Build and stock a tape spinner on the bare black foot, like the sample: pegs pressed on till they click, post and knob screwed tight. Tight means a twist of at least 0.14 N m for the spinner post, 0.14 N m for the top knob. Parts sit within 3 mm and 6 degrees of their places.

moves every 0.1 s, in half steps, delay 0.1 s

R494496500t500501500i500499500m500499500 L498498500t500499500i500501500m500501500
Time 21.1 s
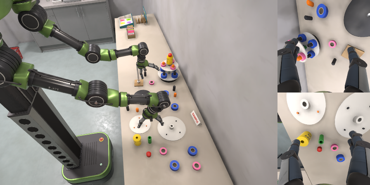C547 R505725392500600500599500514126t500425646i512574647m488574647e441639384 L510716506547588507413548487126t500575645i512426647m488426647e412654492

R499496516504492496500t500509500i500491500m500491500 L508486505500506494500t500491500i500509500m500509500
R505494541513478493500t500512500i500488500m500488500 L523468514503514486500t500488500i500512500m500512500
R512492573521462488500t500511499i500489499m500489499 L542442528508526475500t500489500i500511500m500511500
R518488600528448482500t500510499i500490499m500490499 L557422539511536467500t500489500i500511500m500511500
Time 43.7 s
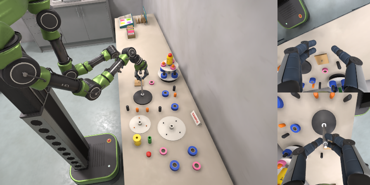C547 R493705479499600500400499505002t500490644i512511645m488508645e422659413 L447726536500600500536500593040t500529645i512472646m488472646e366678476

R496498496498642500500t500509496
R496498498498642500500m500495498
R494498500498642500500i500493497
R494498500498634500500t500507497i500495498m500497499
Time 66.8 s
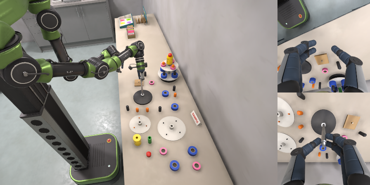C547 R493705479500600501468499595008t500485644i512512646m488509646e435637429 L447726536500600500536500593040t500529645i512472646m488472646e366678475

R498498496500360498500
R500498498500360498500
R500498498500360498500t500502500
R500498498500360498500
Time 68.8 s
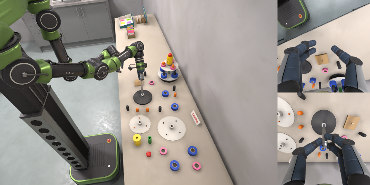C547 R493706478500600501486499599000t500490644i512510645m488501643e434638429 L447726536500600500536500593040t500529645i512472646m488472646e366678475

R498496500498476500500t500495502i500505501m500513503
R500498500500416500500t500495501i500505501m500514503
R498498500500376500500t500496501i500504501m500512502
R498498496500364498500t500497501i500502501m500505501
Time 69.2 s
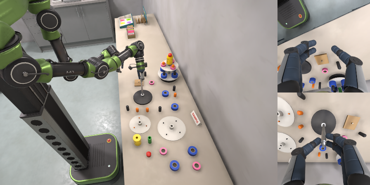C547 R493706479500600501468499595012t500485645i512514646m488513646e435637430 L447726536500600500535500594040t500529645i512472646m488472646e366678475

R498496494500360498500t500499500m500501500
R498498496500360498500t500501500m500499500
R498498498500360498500i500499500
R498500498500360498500t500501500
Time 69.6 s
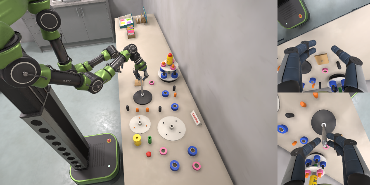C547 R493705479499600501407499537015t500484646i512515647m488515647e424654419 L446726536500600500535500593040t500529645i512472646m488472646e366678475

R498498498500360498500
R500498500500366498500t500504500i500495500m500496500
R500496500502402498500t500505500m500495500
R500498498502452498500t500502500i500499500m500498500
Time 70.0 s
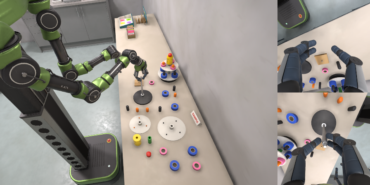C547 R493705480499600499411499455010t500486646i512513647m488513647e420662409 L447726536500600500536500593040t500529645i512472646m488472646e366678476

R498498496502526500500t500504498i500496498m500497499
R498500496500586500500t500510495i500491496m500493497
R498500496500624500500t500507496i500493497m500495497
R498498496498638498500t500510495i500492497m500493497
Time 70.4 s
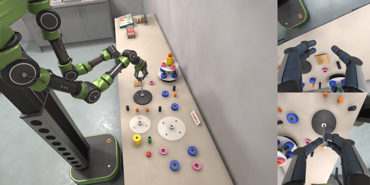C547 R493706479499600500404499472003t500490644i512510646m488510645e420662409 L447726536500600500536500593040t500529645i512472646m488472646e366678476

R498498496498642498500t500513493i500490495m500492496
R496496496498642498500t500515492i500488494m500490495
R496496496498642498500t500517491i500487494m500490495
R496496498498642500500t500518491i500486494m500489495
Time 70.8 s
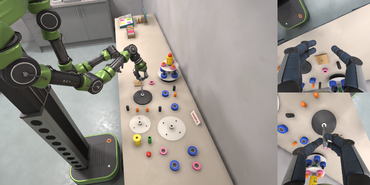C547 R493706479500600501417499555000t500491643i512509645m488507644e424654419 L447726536500600500536500593040t500529645i512472646m488472646e366678475

R496494500498642500500
R496494500498636500500t500514493i500489495m500493497
R496494498498600500500t500505498i500496499m500498499
R498494498498550500500t500499500i500501500m500502500
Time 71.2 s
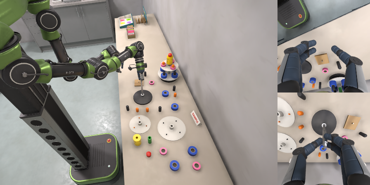C547 R493706478500600500486500599000t500490643i512509645m488506644e434638429 L446726536500600500536500593040t500529645i512472646m488472646e366678475

R498494500500476500500t500499500i500502500m500503500
R500496500502414500500m500502500
R498498498500374500500
R498496498500362500500
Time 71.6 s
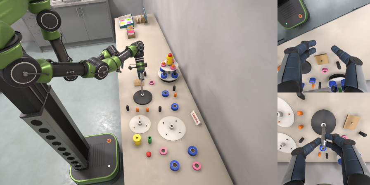C547 R493706479500600501468499595006t500486644i512511646m488508644e434638429 L447726536500600500535500593040t500529645i512472646m488472646e366678475

R498496498498358498500t500503498
R498498498500360498500t500504498
R498500498500360498500i500498499
R498498498500360498500
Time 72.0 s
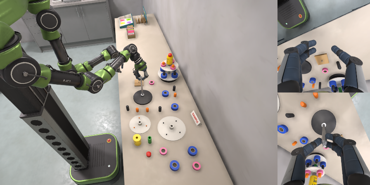C547 R493706479499600500407499537005t500488643i512512646m488508644e424654419 L447726536500600500536500593040t500529645i512472646m488472646e366678475

R498498498500360498500t500503499i500497499
R500498498502366498500t500496502i500502501m500502503
R500498500502402498500t500500501i500499500m500502502
R500498498502452498500t500509496i500492497m500495498
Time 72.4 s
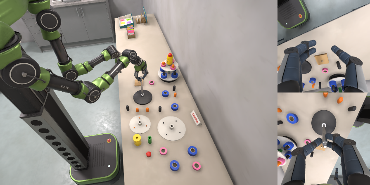C547 R493705480499600500411499455007t500487644i512513646m488510645e420662409 L447726536500600500536500593040t500529645i512472646m488472646e366678476

R498498496500526500500t500519491i500484494m500487494
R498500494500586500500t500516492i500485494
R498498496500624500500t500510495i500490496m500492497
R498498494500638498500t500512494i500489495m500493497
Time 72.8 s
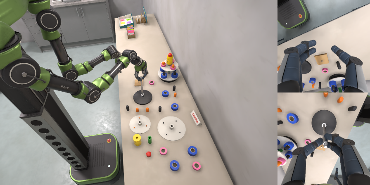C547 R493706480499600500404499472000t500491643i512510645m488505644e420662409 L447726536500600500535500593040t500529645i512472646m488472646e366678476

R498498494500642498500t500514493i500487494m500492496
R496498496498644498500t500516492i500486494m500490496
R496498498498644500500m500490495
R496496500498642500500t500517492m500488495
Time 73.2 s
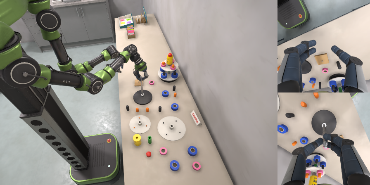C547 R493706479499600501417499555000t500491643i512507644m488507644e424654418 L447726536500600500536500593040t500529645i512472646m488472646e366678475

R496496500498642500500
R496496500498636500500
R496494500498600500500
R498494498498560500500
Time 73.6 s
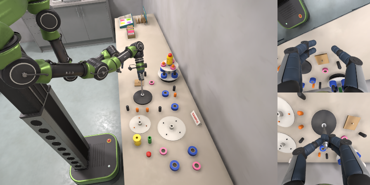C547 R493706478500600501486499599000t500491643i512501642m488508645e434638429 L447726536500600500536500593040t500529645i512472646m488472646e366678475

hold
hold
Rt500516492i500492496m500484493
hold
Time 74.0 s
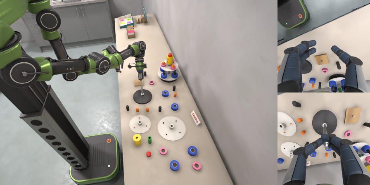C547 R492706479500600500502500600000t500493642i512502643m488509646e438631432 L446726537500600500535500594040t500529645i512472646m488472646e366678476

hold
R500494500i500492496
R498494506t500508496i500498499m500490496
R498494506t500494500i500511502m500503499
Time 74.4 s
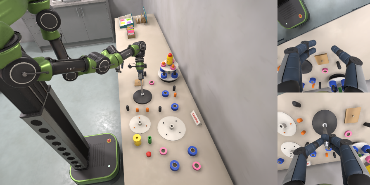C547 R492706479500600500502500600000t500493643i512502643m488509646e438631432 L446726536500600500536500593040t500529645i512472646m488472646e366678476

R500492504500500500500t500485503i500520504m500512501
R500488502500492500500t500484503i500522504m500514501
R500478502500482500500i500524504m500513501
R498474498500470500500t500495500i500513501m500506500
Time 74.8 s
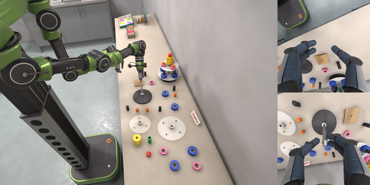C547 R492705480501600500500500600024t500479645i512518646m488520646e439628433 L447726536500600500536500593040t500529645i512472646m488472646e366678475

R496468496500460500500t500499500i500503500m500501500
R494464494500456500500i500497500
R494462494500454500500 L499496492
R496464496500454500500m500499500 L508492472498502498500
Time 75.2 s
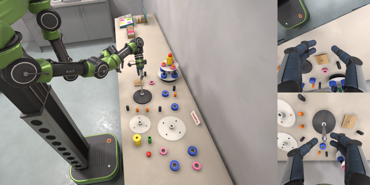C547 R492699480500600500476500597031t500476646i512524647m488523646e434637430 L447726536500600500535500593040t500529645i512472646m488472646e366678475

R498464496500454500500 L517488449498504496500
R497468492500458500500 L530480418497508492500
R493470482500460500500 L537476396495510490500
R487476457500464500500 L542472383493510489500
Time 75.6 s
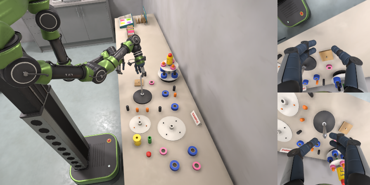C547 R492693480500600500450500587030t500476646i512523647m488523646e431643427 L451724526503600498539500592040t500529645i512472646m488472646e364678475

R479482426500466500500t500499500i500501500m500501500 L542472379493510489500
R471488398500466500500 L544470379493510487500
R466488379500464498500 L544472379491512487500
R465486369500464498500 L544472379491512487500
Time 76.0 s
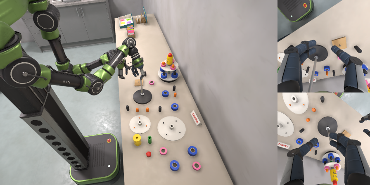C547 R488690467500600500432500574031t500475646i512523647m488523646e424655417 L459719505510599494544501590040t500529645i512472646m488472646e361678476

R465486369500462500500 L544472379491510489500
R465486369498462500500 L544472379493510489500
R465486369498462500500 L544472381493510489500
R465486369498462500500 L544474381493512487500
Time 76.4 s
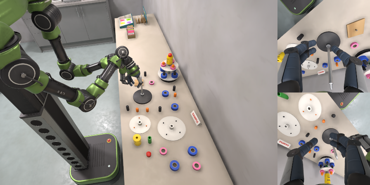C547 R482688443500600500417500556031t500475646i512523647m488524646e414669399 L467714483516598489550502586040t500529645i512472646m488472646e364678479

R465488369500462500500 L544472381491512487500
R465488371500462500500 L554472385491512487500
R464494375500462500500 L565472394491512487500
R469510392498466500500 L582472409493512487500
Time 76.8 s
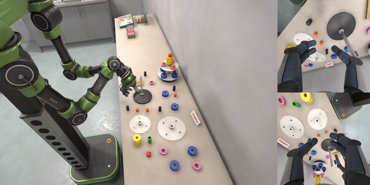C547 R476686420500600501406500534031t500475646i512523647m488524646e403676383 L476710462522596483556501582040t500529645i512472646m488472646e372678478

R476530416498470500500 L597474426493512487500
R485538449498480500500 L612476445493510487500
R491538477500488500500 L617478460491510489500
R496524494 L608478471493510489500
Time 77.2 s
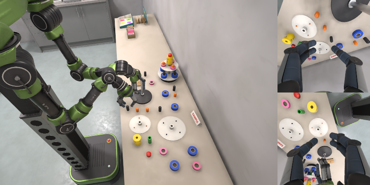C547 R472691406500600500402500518031t500475646i512524647m488524646e391678372 L495705449527594478562500578040t500529645i512472646m488472646e387677474

R498512500 L594480476493508489500
L569484483497506492500
L547490487496504494500
L522494493
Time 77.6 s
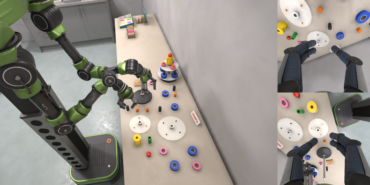C547 R473693406500600500401500517031t500475646i512524647m488524646e389678371 L511702444531591473566500575040t500529645i512472646m488472646e401673470

hold
L500498500
hold
hold
hold
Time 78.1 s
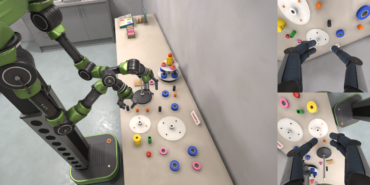C547 R472693406500600500401500517031t500475646i512524647m488524646e388678371 L513702444532591472566500575040t500529645i512472646m488472646e403672469

hold
R498500502 L496498502
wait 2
R498498502
L498500502
hold
R498500500
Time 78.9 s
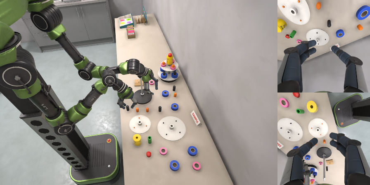C547 R472693406500600500401500517031t500475646i512524647m488524646e389678371 L513702444532591472566500575040t500529645i512472646m488472646e403672469

R498506500e502506502 L498504500e502506500
R498516500e502518502 L498516500e502518500
R498530500e504532502 L498530500e502532500
R498544500e502544500 L498544500e502542500
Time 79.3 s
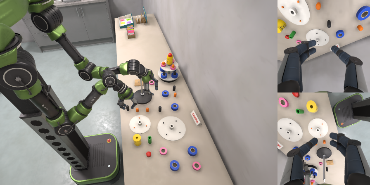C547 R472695406500600500401500517031t500475646i512524647m488524646e389679371 L513704444532591472566500575040t500529645i512472646m488472646e403674470

R498556500e498548500 L498556500e500548500
R498558500e498550498 L498558500e500550500
R498556500e498550500 L496556500e500550500
R496552500e500550500 L496552500e500550500
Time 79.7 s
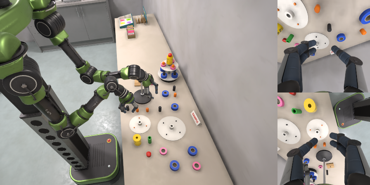C547 R473705406500600500401500517031t500475646i512524647m488524646e388688371 L513714444532591472566500575040t500529645i512472646m488472646e403682470

R496550500e502550500 L498550500e502550500
R498548500e502550502 L498548500e502550500
R498546500e504550502 L498544500e504548500
R498546500e504550502 L498544500e502548500
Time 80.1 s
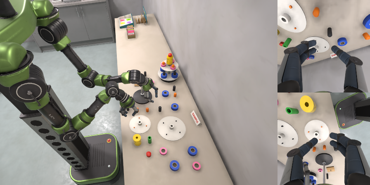C547 R472715406500600500401500517031t500475646i512524647m488524646e388697370 L513723444532591472566500575040t500529645i512472646m488472646e403691470

R498548502e502550502 L498548500e502550500
R498548502e504550502 L498548500e502550500
R498550500e502550502 L498550502e502550500
R498548500e504550502 L498548502e502550500
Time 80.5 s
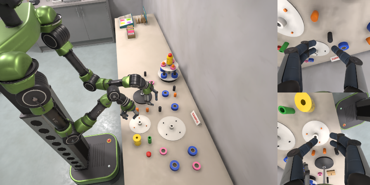C547 R472724406500600500401500517031t500475646i512524647m488524646e388706371 L513732444532591472566500575040t500529645i512472646m488472646e403700470

R498548500e502550502 L498548502e502550500
R498544500e504550502 L498544500e502550500
R498536500e508548505 L498534500e504548498
R498522500e508534505 L498520500e504532498
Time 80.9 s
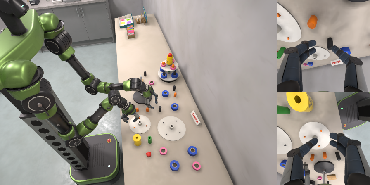C547 R472732406500600500401500517031t500475646i512524647m488524646e388715371 L513741444532591472566500575040t500529645i512472646m488472646e403709470

L498508500
hold
hold
hold
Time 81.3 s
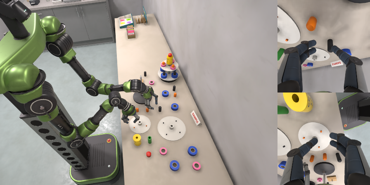C547 R472734406500600500401500517031t500475646i512524647m488524646e389719371 L513743444532591472566500575040t500529645i512472646m488472646e403713470

hold
L497496478
L497492452
L503486422
L514484405
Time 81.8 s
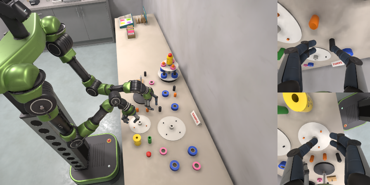C547 R472734406500600500401500517031t500475646i512524647m488524646e389719371 L513742441532591472566500575040t500529645i512472646m488472646e404713468

L535480400
L555480403
L574478415
L583478423500502500500
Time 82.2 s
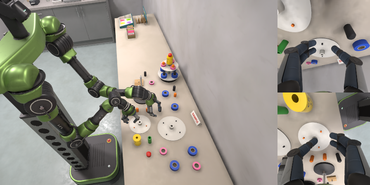C547 R472734406500600500401500517031t500475646i512524647m488524646e389719371 L519739424532591472566500575040t500529645i512472646m488472646e412708460

L587482430
L584490435
L570508447
L553524459
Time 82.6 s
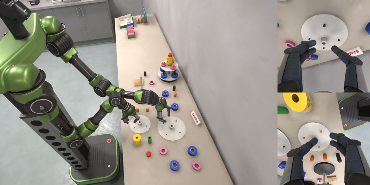C547 R473734406500600500401500517031t500475646i512524647m488524646e389719371 L534737410531591472567500574040t500529645i512472646m488472646e428695451

L530532478
L513530491
L500518500
L498508502
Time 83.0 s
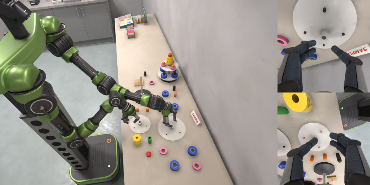C547 R472734406500600501401500517031t500475646i512524647m488524646e389719371 L542742404531591472567500574040t500529645i512472646m488472646e435686446

R498498502
hold
hold
hold
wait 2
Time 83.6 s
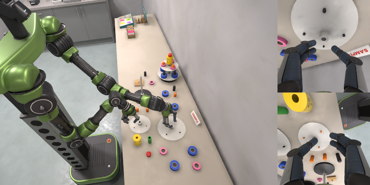C547 R472734406500600501401500517031t500475646i512524647m488524646e389719371 L542743404531591472567500574040t500529645i512472646m488472646e435686446

hold
L498522504
L498546504t500496500i500504500m500504500
L496556504t500489500i500511500m500511500
L496546502t500496499i500503499m500503499
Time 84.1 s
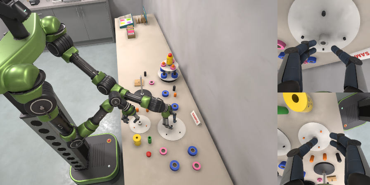C547 R472734406500600501401500517031t500475646i512524647m488524646e389719371 L542748405531591472567500574036t500527645i512474647m488474647e436686446

L496526500t500498500i500502500m500502500
Lt500499500i500501500m500501500
Lt500492498i500507499m500507499
Lt500486495i500511497m500511497
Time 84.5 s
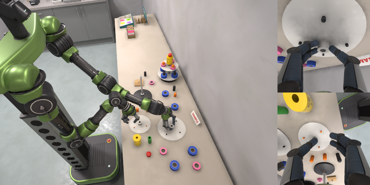C547 R472734406500600501401500517031t500475646i512524647m488524646e389719371 L542753404531591472567500574026t500522645i512479646m488479646e436685445

hold
Lt500491497i500507498m500506498
Lt500491497i500508498m500507498
Lt500490497
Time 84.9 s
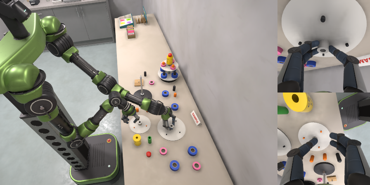C547 R472734406500600501401500517031t500475646i512524647m488524646e389719371 L542753405531591472567500574021t500520644i512481646m488482646e436685445

L498498502i500509498
L498494502
L496472504t500489496i500510497
L493446508m500508498
L482418523500504500500t500489496m500509497
L467402540500508500500i500511496
